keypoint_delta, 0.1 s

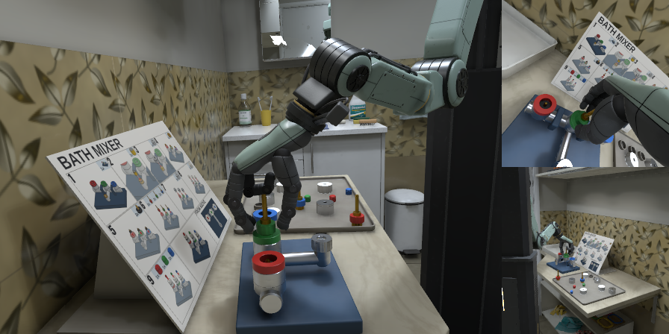R 8 217 536, 0 100 0, -99 0 15, 36, tips 19 29 148, 30 84 150, 8 83 150, -13 48 79. Base. Camera 337, -2 23 97, 100 7 0

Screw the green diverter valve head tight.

R500501500504500516495500484t500500500i500499500m500500500r500500501 B500500500
